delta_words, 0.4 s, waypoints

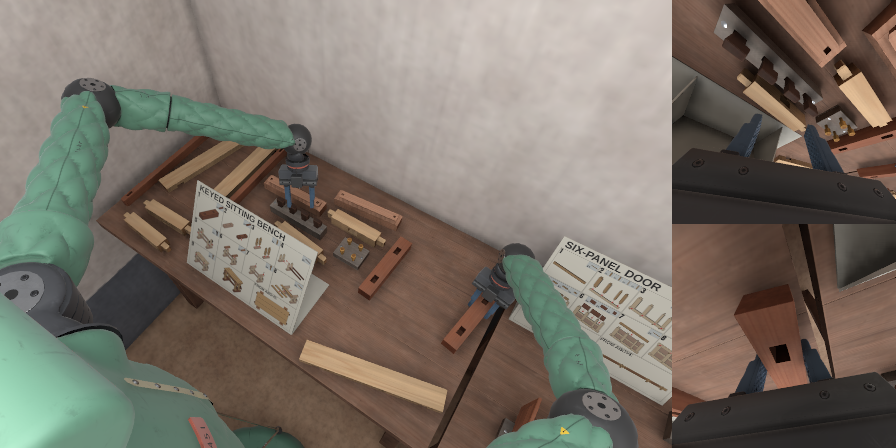R 408 1153 469, -23 94 -24, 72 0 -69, 44. L -117 1053 775, 1 92 -40, 100 -4 -7, 60. Base. Camera 1193, -1 83 55, 100 1 0

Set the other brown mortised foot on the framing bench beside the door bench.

R down 4 near 9 tipnear 1 ccw 5 close 10 L left 97 away 26 tipnear 1 ccw 12 B500500500
